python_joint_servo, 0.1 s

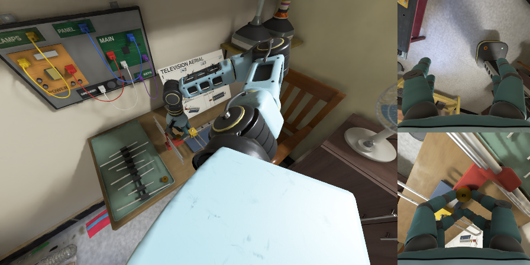R joints 48 100 -69 127 84 -70 20, 323 -394 905, 0 1 -100, 99 17 0, 20, tips 19 -18 129, 19 18 130, -19 5 126, -19 -5 126. L joints -67 77 94 122 100 -115 111, 305 439 1112, 0 0 -100, 0 -100 0, 112, tips 19 66 131, 19 -66 131, -19 -66 131, -19 66 131. Torso joints 723. Base. Head -66 52. Camera 82 -69 1416, 25 -56 -79, -91 -41 0
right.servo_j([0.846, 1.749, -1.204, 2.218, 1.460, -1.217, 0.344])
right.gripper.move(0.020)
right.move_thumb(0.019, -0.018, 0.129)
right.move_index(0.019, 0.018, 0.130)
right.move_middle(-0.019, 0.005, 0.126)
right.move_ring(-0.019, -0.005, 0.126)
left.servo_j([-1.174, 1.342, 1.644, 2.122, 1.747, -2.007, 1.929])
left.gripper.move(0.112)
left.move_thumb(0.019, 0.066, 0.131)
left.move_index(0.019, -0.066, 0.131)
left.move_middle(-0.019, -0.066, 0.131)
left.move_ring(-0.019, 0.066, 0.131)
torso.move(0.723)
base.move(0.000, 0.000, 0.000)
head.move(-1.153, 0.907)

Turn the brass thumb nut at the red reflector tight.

right.servo_j([0.847, 1.751, -1.204, 2.221, 1.462, -1.218, 0.383])
right.gripper.move(0.005)
right.move_thumb(0.019, 0.010, 0.115)
right.move_index(0.019, -0.024, 0.101)
right.move_middle(-0.019, -0.025, 0.103)
right.move_ring(-0.019, 0.024, 0.104)
